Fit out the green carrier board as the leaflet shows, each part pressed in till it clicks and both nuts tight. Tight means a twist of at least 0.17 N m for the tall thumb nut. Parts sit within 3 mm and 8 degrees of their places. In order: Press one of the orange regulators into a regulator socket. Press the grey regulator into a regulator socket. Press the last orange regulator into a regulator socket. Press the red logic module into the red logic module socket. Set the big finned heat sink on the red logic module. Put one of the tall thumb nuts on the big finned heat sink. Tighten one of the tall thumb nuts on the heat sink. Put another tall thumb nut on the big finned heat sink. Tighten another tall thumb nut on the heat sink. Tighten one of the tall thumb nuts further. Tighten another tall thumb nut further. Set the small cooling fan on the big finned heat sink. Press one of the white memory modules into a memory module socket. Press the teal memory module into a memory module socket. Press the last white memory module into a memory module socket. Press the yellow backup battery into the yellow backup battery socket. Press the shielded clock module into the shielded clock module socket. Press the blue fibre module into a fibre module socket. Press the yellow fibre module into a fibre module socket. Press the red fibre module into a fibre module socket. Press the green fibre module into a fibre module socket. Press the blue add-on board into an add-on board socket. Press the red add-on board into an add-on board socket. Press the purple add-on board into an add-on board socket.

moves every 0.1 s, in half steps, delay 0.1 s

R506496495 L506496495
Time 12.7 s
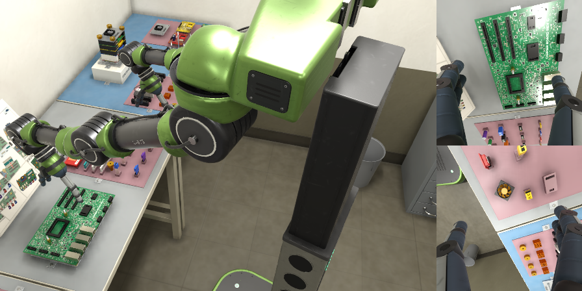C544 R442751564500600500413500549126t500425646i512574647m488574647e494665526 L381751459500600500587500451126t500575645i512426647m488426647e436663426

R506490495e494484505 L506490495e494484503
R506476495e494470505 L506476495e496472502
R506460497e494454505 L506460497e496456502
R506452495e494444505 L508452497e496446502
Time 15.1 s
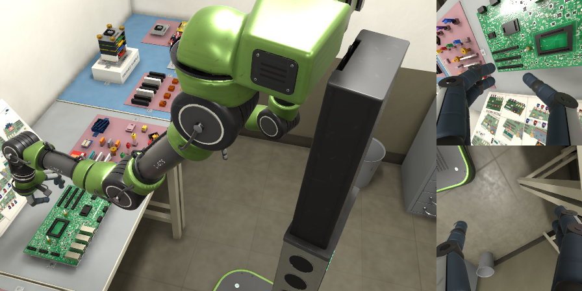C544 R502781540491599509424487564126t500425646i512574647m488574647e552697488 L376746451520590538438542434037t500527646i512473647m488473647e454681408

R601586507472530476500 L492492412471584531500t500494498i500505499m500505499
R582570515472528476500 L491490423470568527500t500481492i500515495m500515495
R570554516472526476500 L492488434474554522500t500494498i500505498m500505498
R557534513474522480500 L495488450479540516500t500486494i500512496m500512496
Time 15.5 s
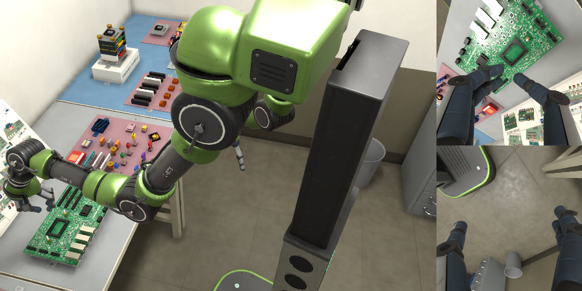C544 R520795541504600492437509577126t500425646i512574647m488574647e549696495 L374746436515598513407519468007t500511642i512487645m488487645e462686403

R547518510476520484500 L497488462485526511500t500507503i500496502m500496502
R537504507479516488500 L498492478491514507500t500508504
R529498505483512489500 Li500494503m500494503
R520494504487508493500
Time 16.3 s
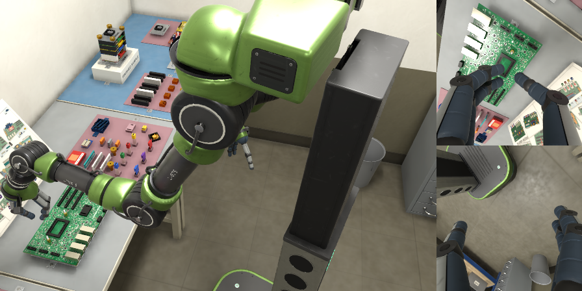C544 R531798543513595472451531581126t500425646i512574647m488574647e541689518 L373744430509600502402510482015t500516645i512484647m488484647e466689400

hold
hold
hold
R502498498
L502498498
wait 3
L502498498 B502498496
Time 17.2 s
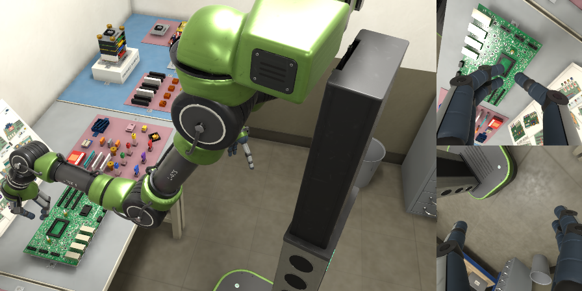C544 R531798543513595471451531581126t500425646i512574647m488574647e541689518 L373744430509600502402510482015t500516645i512484647m488484647e466689400

R502498498 B507492485
L502498500 B514483470
B520474455
B525466442
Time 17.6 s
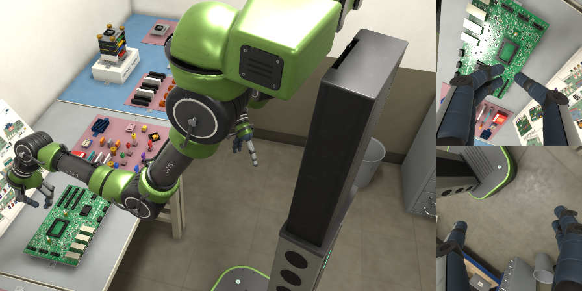C544 R537797548512595471456531584126t500425646i512574647m488574647e544689523 L372744445510600502401510488015t500516645i512484647m488484647e464689409

B528461434
R504502504 B530460431
B529461431
B526463436
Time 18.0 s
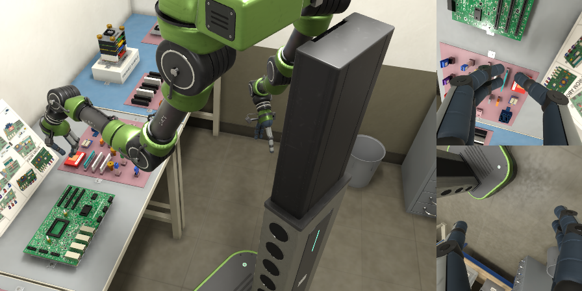C544 R560798571505595469473532591126t500425646i512574647m488574647e561689542 L378744502510600499401510508015t500516645i512484647m488484647e461689444

B523468445
B518476457
B512484470
B505493486
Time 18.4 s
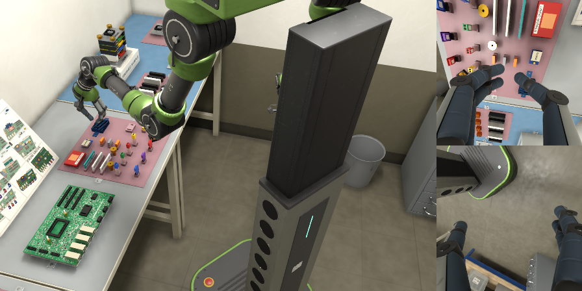C544 R582799582500595468487532594126t500425646i512574647m488574647e580690553 L392744542509600498403509523015t500516645i512484647m488484647e464689476

hold
hold
hold
hold
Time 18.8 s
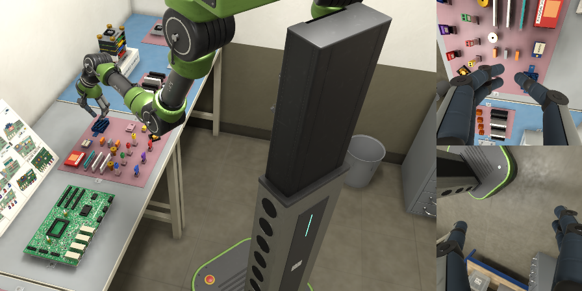C544 R583798582500595469489531594126t500425646i512574647m488574647e582690554 L392744544510600498403510524015t500516645i512484647m488484647e465689480

hold
hold
hold
hold
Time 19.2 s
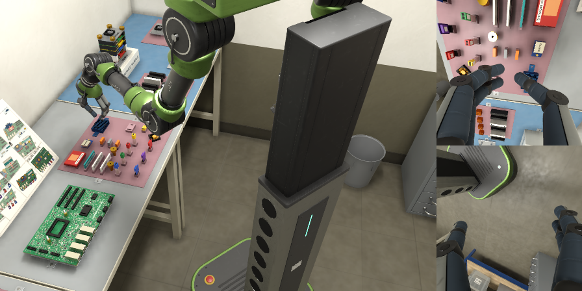C544 R583798583500595468489531594126t500425646i512574647m488574647e582689556 L393744545509600498403510524015t500516645i512484647m488484647e465689480

hold
L499502494
L498512496
L498550498
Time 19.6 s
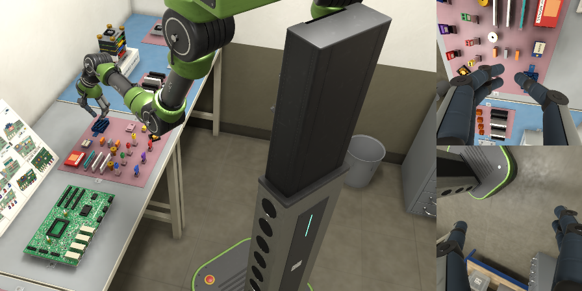C544 R583798582500595469489531594126t500425646i512574647m488574647e582689555 L392744545509600498403510524015t500516645i512484647m488484647e465689480

L498586498502500500500
L500606496
L500602496
L500580496
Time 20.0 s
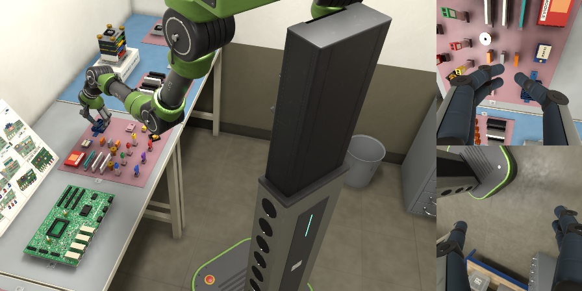C544 R583798583500595468489531594126t500425646i512574647m488574647e582689555 L392759545510599498403510524015t500516645i512484647m488484647e464688480

L500558498
L500530498
hold
L502502498
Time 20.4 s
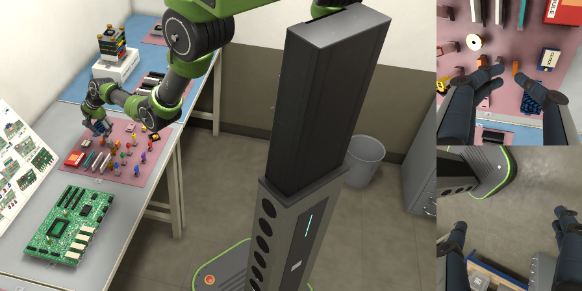C544 R583798582500595469489531594126t500425646i512574647m488574647e582689555 L392768545510600499403510524015t500516645i512484647m488484647e462687482

hold
hold
L494512501500498498500
L488524503500496496500
L488534503
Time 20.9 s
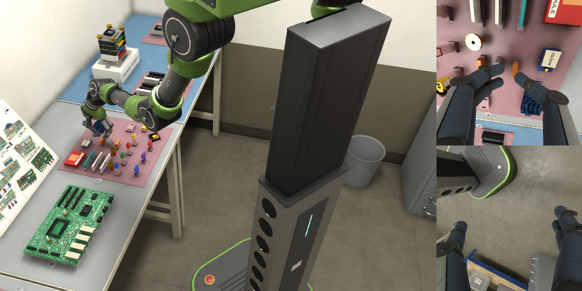C544 R583798582500595469489531594126t500425646i512574647m488574647e582689555 L392769545510600499403510524015t500516645i512484647m488484647e462687483

L494534501
L498524500500500498500
hold
L502500498
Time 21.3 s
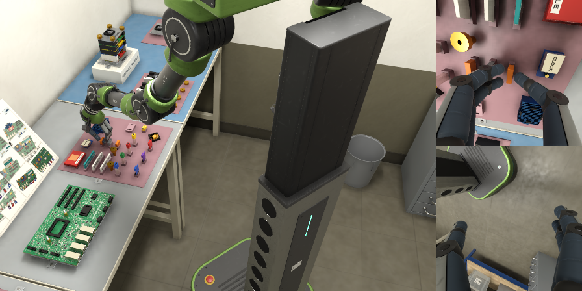C544 R583798583500595469489531594126t500425646i512574647m488574647e582689555 L390775545512599498403512522015t500516645i512484647m488484647e457683486

hold
hold
L500500498502502500500t500496500i500504500m500504500
Lt500495500i500505500m500505500
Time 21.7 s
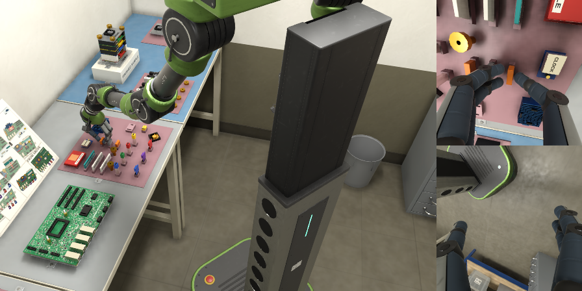C544 R583798582500595469489531594126t500425646i512574647m488574647e582689555 L390776545512599498403512522015t500516645i512484647m488484647e457683487

Lt500495500i500505500m500505500
Lt500495500i500505500m500505500
Lt500499500i500501500m500501500
Lt500489495i500509496m500509496
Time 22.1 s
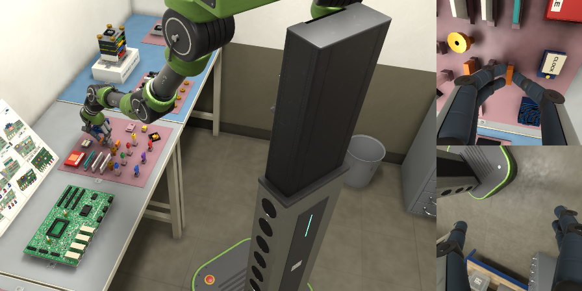C544 R583798582500595468489531594126t500425646i512574647m488574647e582689555 L390776546512599499404512523006t500512646i512489647m488489647e457683487

Lt500478487i500518491m500518491
L500494498t500471481i500524487m500524487
L501480494
L501468486500496500500t500473484
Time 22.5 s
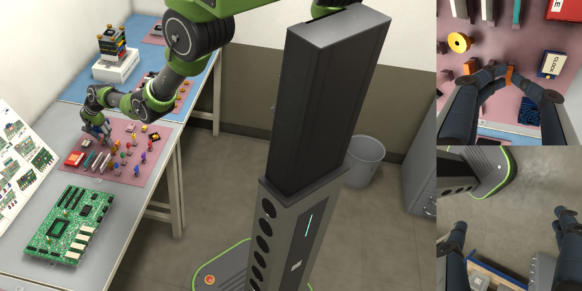C544 R583798582500595468489531594126t500425646i512574647m488574647e582689555 L390776545512599499404512523002t500509644i512490646m488490646e457683486

L500458454500486500500t500474484
L497452420500474498500
L495454382500460498500
L493458358500452498500
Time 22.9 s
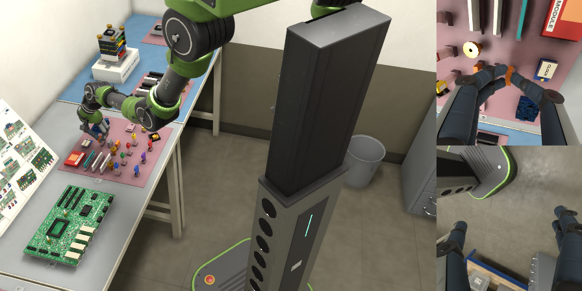C544 R583798582500595468489531594126t500425646i512574647m488574647e582689555 L390769539513599500402512516002t500509644i512490646m488490646e462688480

L494466342500448498500
L493472338500446498500
L493476336498444498500
L493480336498444498500
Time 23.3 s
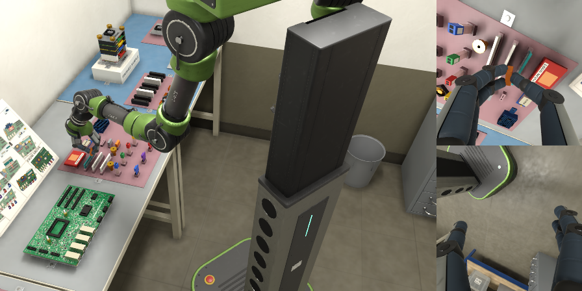C544 R583798582500595469489531594126t500425646i512574647m488574647e582689555 L388763513513599505402514486002t500509644i512490646m488490646e470694466

L491482336498444498500
L493486336498444498500
L493488336498444498500
L493490336498444498500
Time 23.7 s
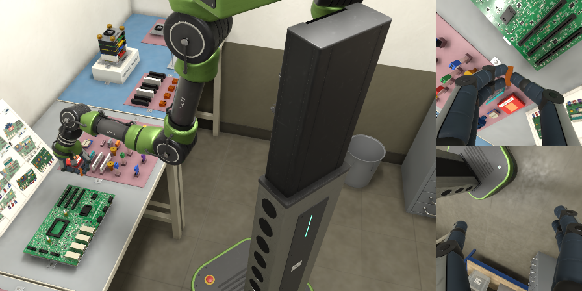C544 R583798582500595469489531594126t500425646i512574647m488574647e582689556 L386759485512599509412514454002t500509644i512490646m488490646e476696458

L491492334498444498500
L491496334498444498500
L493500334498444500500
L493504336498444500500
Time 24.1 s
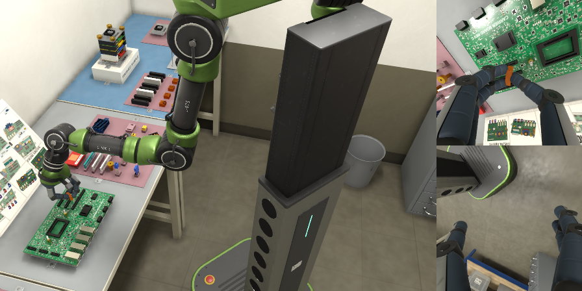C544 R583798582500595469489531594126t500425646i512574647m488574647e582689556 L384758456509599512433515427002t500509644i512490646m488490646e477696453

L492508342498446498500
L493512352498450498500
L495520374498458498500
L497528400498466500500t500475485i500524487m500524487
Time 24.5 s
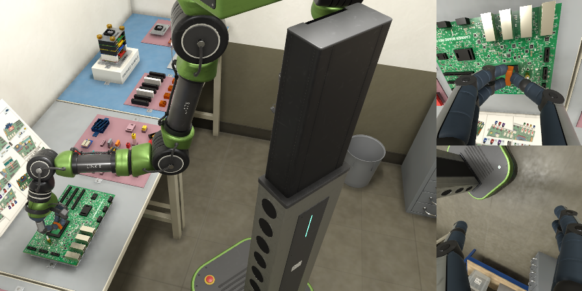C544 R583798582500595469489531594126t500425646i512574647m488574647e582689556 L383759428506599515461516409002t500509644i512490646m488490646e472695448

L496532436498478500500
L499532468
L501522490
hold
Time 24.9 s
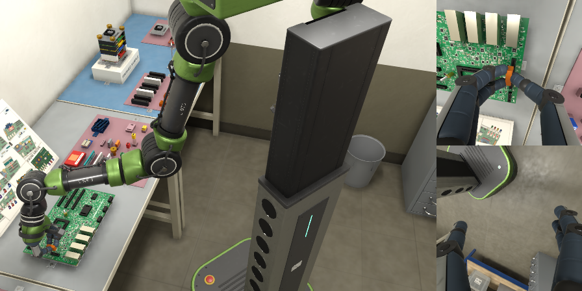C544 R583798582500595469489531594126t500425646i512574647m488574647e582689556 L382765415504599515476515404002t500509644i512490646m488490646e467694444

hold
hold
hold
hold
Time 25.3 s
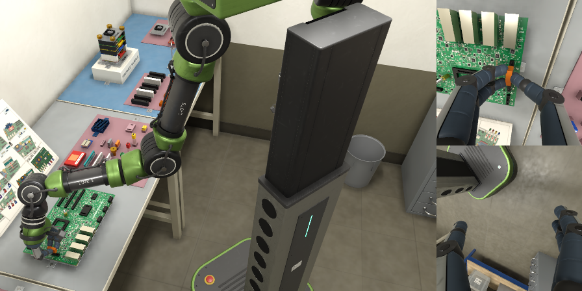C544 R583798582500595469489531594126t500425646i512574647m488574647e582689556 L382766415503599514476515404002t500509644i512490646m488490646e467694444

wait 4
L504500500500498500500
L506500499
hold
L504500498
L504502498
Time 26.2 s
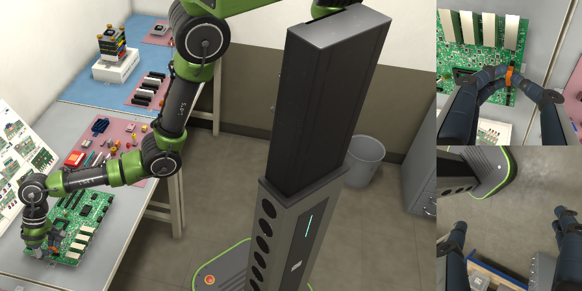C544 R583798582500595469489531594126t500425646i512574647m488574647e582689556 L382766415503599514477515404002t500509644i512490646m488490646e467694445

L504504498
L502508500
L502510500
L500512500
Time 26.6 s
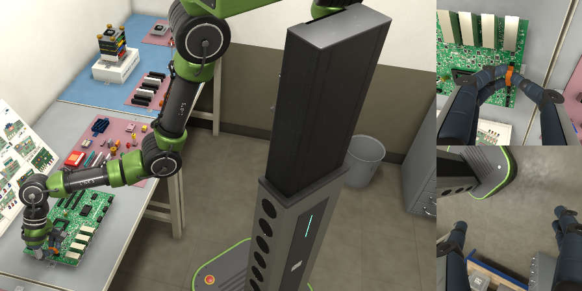C544 R583798582500595469489531594126t500425646i512574647m488574647e582689556 L383767415504599514477515404002t500509644i512490646m488490646e467694445

L502512498
L502508498
L502506498
hold
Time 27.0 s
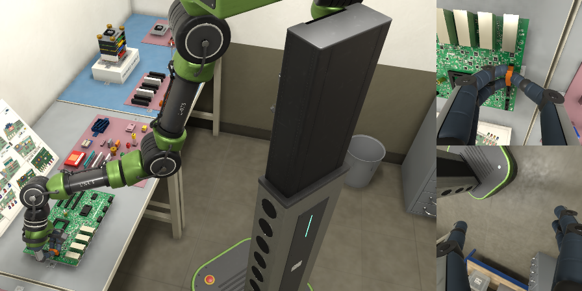C544 R583798582500595469489531594126t500425646i512574647m488574647e582689556 L382769415503599514477515404002t500509644i512490646m488490646e467694444

hold
hold
L502512500
L502520500t500475486i500525486m500525486
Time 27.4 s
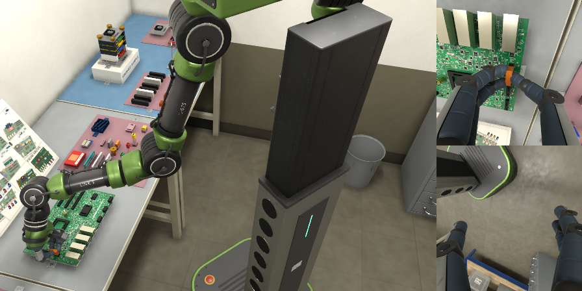C544 R583798582500595469489531594126t500425646i512574647m488574647e582689556 L382769415503599514477515404002t500509644i512490646m488490646e466694444

L502524500
L502526500
L502526500t500473484i500523489m500523489
L502526500
